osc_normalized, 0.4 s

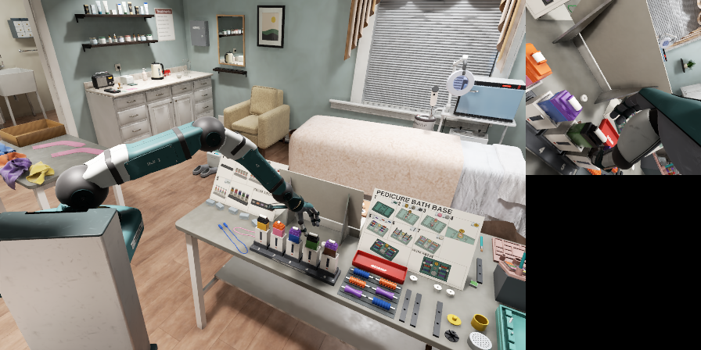R 322 -663 208, -25 -30 -92, 76 -65 0, 61, tips 15 10 124, 21 87 125, 4 85 125. Base. Camera -642 -382 958, 88 -8 -46, -9 -100 1

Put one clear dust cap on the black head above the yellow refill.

[-0.003, 0.020, 0.025, 0.038, -0.027, -0.044, -0.07, 0.000, 0.006, 0.000, 0.003, -0.018, -0.001, 0.000, -0.010, 0.000, 0.000, 0.000, 0.000]
